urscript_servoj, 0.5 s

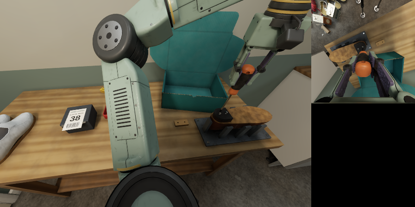R joints -16 124 59 95 52 111 106, 505 -281 312, 2 -2 -100, 37 93 -1, 31. Torso joints 618. Base. Head -4 46. Camera 237 -6 498, 69 -5 -72, -7 -100 0
servoj([-0.2808, 2.1630, 1.0290, 1.6653, 0.9023, 1.9332, 1.8414])
rq_move(189)
set_torso([0.618])
set_base([0.000, 0.000, 0.0000])
set_head([-0.0677, 0.8040])

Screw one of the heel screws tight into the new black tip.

servoj([-0.2839, 2.1701, 1.0274, 1.6724, 0.8955, 1.9239, 0.6791])
rq_move(209)
set_base([0.000, 0.000, 0.0001])
set_head([-0.0705, 0.8022])
